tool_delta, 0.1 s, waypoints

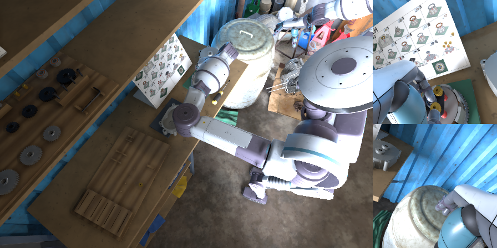R 561 1033 1072, 1 100 0, -68 0 73, 119, tips 21 -14 152, 30 130 154, 6 130 155. L 64 1084 861, 2 100 1, 97 -1 -24, 8, tips 24 -38 134, 26 -79 136, 9 -54 92. Base. Camera 1185, -5 90 43, 100 5 0

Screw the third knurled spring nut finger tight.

R501500500500500500500t500500500 L500503502502498437501t500500500i500501500m500500499 B500499500
